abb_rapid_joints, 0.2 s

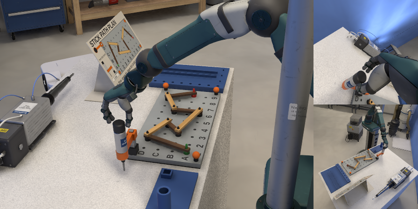R joints -71 38 87 17 -3, 263 633 1110, 4 0 -100, 28 96 1, 47, tips 15 16 124, 24 77 125, 6 78 125. Torso joints 768. Base. Camera -763 225 1774, 84 24 -49, 25 -97 -4
MoveAbsJ [-71.1,38.4,87.4,16.6,-3.4], vmax, fine, tool0;
g_MoveTo 46.6;
Set_thumb [14.8,15.8,124.5];
Set_index [24.0,77.2,125.4];
Set_middle [6.4,77.5,125.2];
Set_torso [768.5];
Set_base [0.0,0.0,0.0];

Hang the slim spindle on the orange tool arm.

MoveAbsJ [-71.0,33.8,88.5,20.2,-3.5], vmax, fine, tool0;
g_MoveTo 46.4;
Set_thumb [14.8,15.9,124.5];
Set_index [24.0,77.0,125.4];
Set_middle [6.5,77.6,125.2];
Set_base [0.1,0.0,0.0];
